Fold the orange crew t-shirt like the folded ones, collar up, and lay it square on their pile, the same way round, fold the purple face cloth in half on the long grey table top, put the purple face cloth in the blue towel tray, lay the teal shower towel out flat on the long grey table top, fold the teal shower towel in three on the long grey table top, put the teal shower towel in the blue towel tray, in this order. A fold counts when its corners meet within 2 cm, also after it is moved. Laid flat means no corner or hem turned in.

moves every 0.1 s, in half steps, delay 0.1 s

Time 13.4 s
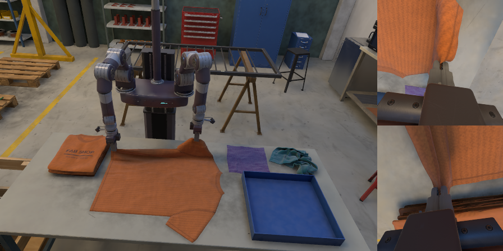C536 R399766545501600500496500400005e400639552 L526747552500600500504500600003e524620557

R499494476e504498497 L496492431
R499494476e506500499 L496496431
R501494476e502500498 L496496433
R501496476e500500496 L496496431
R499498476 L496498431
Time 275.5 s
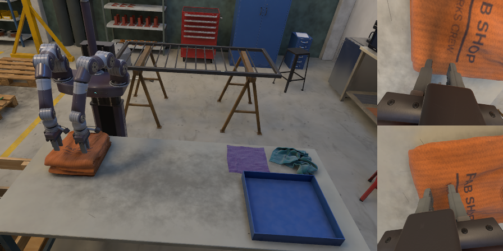C536 R326750524500600501504499600030e317638567 L366750521500600501504499600030e376636560

R501558490 L499558490
R501558494 L501560494
R500554498 L500554498
R498548498 L500546498
R500532498 L500532500
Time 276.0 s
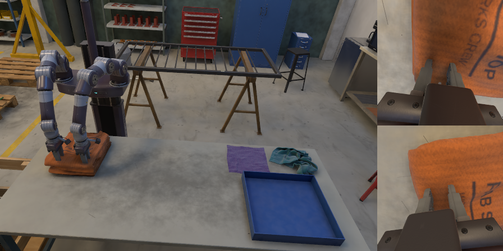C536 R326766520500600500504500600030e317655562 L365766517500600501504499600030e375653555

R500518500 L500520500
R500508502
hold
hold
hold
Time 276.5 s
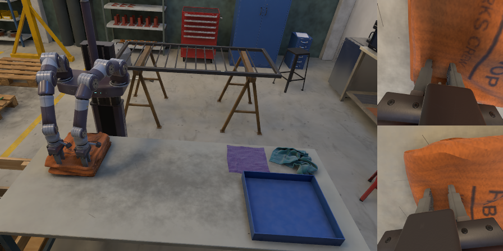C536 R326770520500600500504500600030e317657562 L365770516500600500504500600030e375655555

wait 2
R500490502 L500492504
R500476502 L500478504
R500456504 L501456504
R500436504 L501436504
R499422508 L501420508
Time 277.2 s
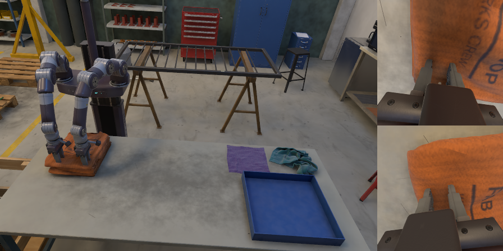C536 R326765520500600500504500600030e317652562 L365765517500600500504500600030e376651556

R494414515 L504414515
R482418530 L514418532
R472428545 L524430551
R472450563 L526450570
R476470578 L526470582
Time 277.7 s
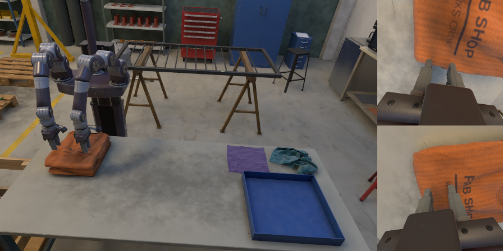C536 R322743527500600499504501600030e314629572 L369743525500600499504501600030e379627565

R481486586 L524484588
R487492589 L519490589
R490496583 L514494582
R493498572 L511498572
R496500552 L508500551
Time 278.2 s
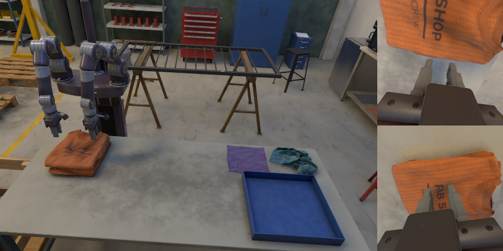C536 R318740547500600499504501600030e312621580 L374740545500600499504501600030e381619572

R498500532 L504498531
R500500516 L502498514
hold
hold
hold
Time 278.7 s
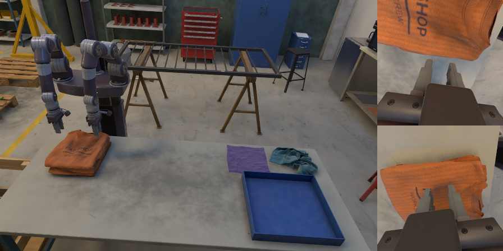C536 R318740555500600500504500600030e312619583 L375740553500600500504500600030e381617574

R501500508 L501502510
R504504519 L502506518500500500503
R506512533 L502510532
R508518547500500500503 L504516547
R509526558 L505524557
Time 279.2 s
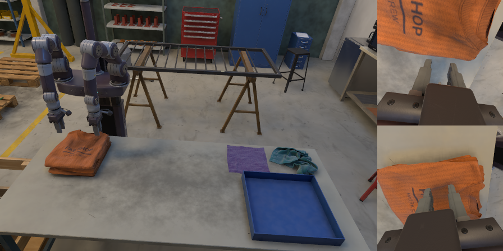C536 R319742560500600500504500600032e314619584 L375742557500600500504500600033e380618574

R510532564 L504530563
R508536563 L504536565
R507540561 L504540563
R505546557 L503544557
R504550549e524546483 L502550551
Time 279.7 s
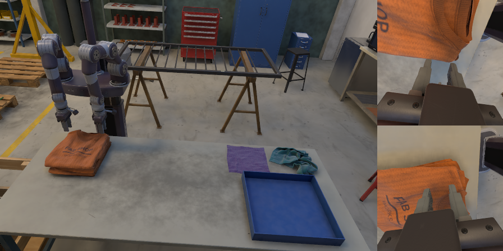C536 R321751574500600500504500600033e318624584 L377751572500600500504500600033e376624573

R502552531 L502550532
R500550514 L500548514
R500538504 L500536504
R500522502 L500520502
R500508502
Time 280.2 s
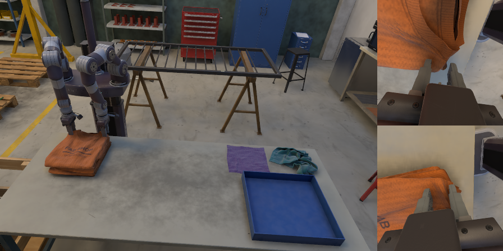C536 R321764581500600500503500600033e322637579 L377764579500600500504500600033e372638569

L501500504
R500498502
hold
hold
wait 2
R501500506500500500490 L500498504500500500494
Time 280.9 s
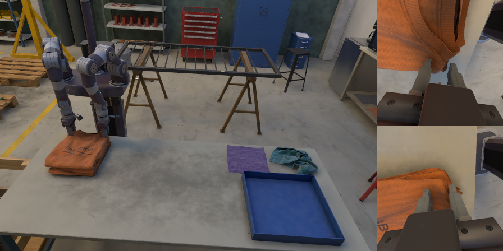C536 R321766581500600500504500600033e322638579 L377765579500600500504500600033e372639568

R501500508500500500490 L499498508500500500488
R501498510500500500496 L501498510
R501498510500500500490 L501500510500500500493
R501498508 L501500508
R499498508500500500493 L499498508500500500486
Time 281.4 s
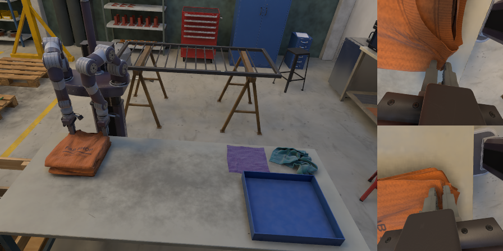C536 R321766583500600500504500600014e323638580 L377765581500600500504500600014e372640569

R499500510500500500493 L499498510
R501500512500500500495 L501498512
hold
hold
L500500502
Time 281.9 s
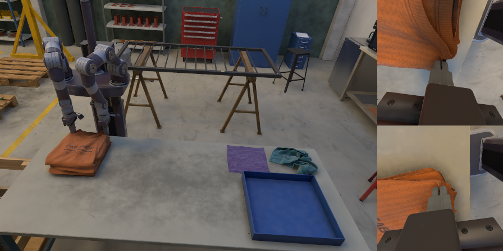C536 R321766585500600500504500600002e324638580 L377765583500600500504500600002e371640569

hold
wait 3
R500496504 L500496504
R499492506 L500494504
R499486508 L501488504
R501484510 L501486506
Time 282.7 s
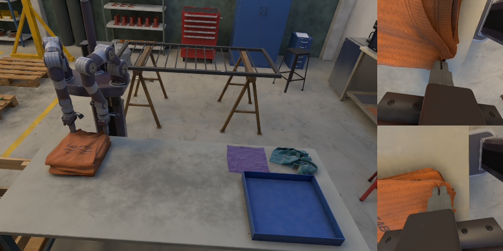C536 R321764586500600500504500600002e323637581 L377764583500600500504500600002e371638570

R502490514 L501490510
R502496518 L499496510
R500502514 L499500506
R501504508
L502500502
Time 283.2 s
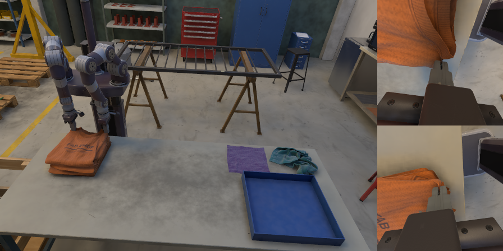C536 R322763589500600500504500600002e324636582 L377763585500600500504500600002e371638570

hold
L500500502
hold
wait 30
R500500502500500500510 L500500502500500500510
R500502504500500500524 L500502504500500500524
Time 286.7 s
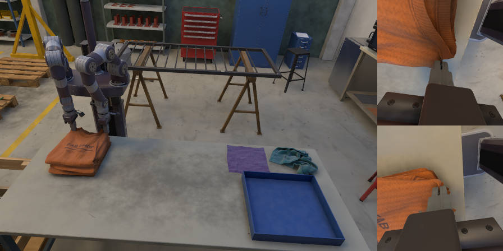C536 R322764589500600500504500600002e325636582 L377763584500600500504500600002e371638570

R501502512 L500502514
R500496518500500500504 L502498520498500500504
R500476516 L502478520
R501456508 L500458514
R500448496 L500448500
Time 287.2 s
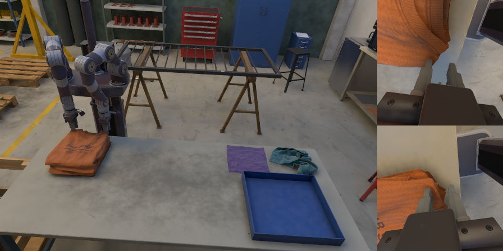C536 R322762591500600500504500600030e325635583 L377762587500600500504500600030e369637572

R498448480 L500450484
R496454463 L498456468
R497460455 L497462457
R498464451 L498466451
R496466451 L498466451
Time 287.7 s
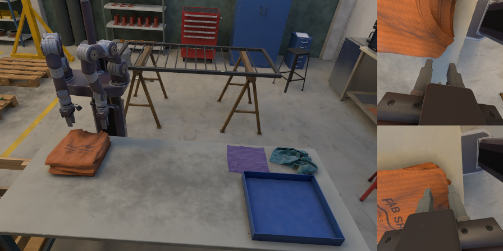C536 R321748583500600500503500600030e319620587 L377748580500600500504500600030e375621576

R497470455 L499470460
R498474464 L498474466
R499480474 L499482476
R498488486 L500488486
R499494494
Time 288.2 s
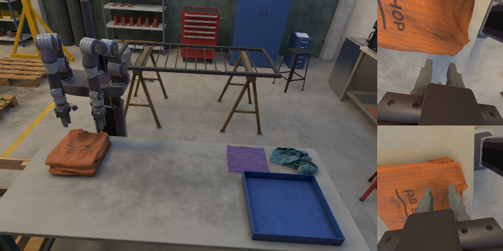C536 R321742573500600501504499600030e316616587 L377742571500600500504500600030e379615578

L500498500
hold
hold
hold
B500502500
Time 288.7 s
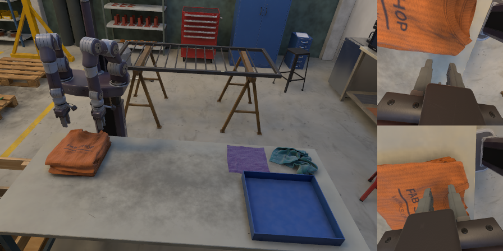C536 R321742572500600500504500600030e316616587 L377742570500600500504500600030e379615578

B500506500
B500511500
B500516500
B500520500
B500525501
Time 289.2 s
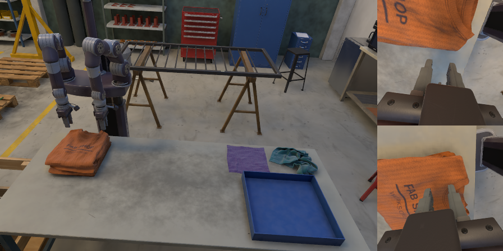C536 R326742572500600500504500600030e321616586 L382741570500600500504500600030e383615578

B499529501
B499533500
L502498502 B500536500
B500541501
B499545501
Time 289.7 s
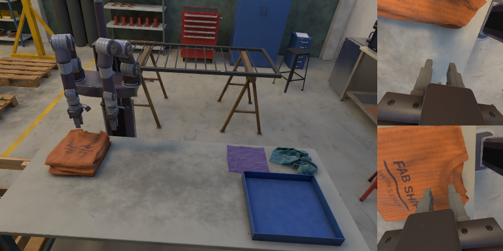C536 R343742571500600500503500600030e337616586 L399741569500600500503500600030e399615577

B499548501
B499551501
B499555501
B500558500
B500560500
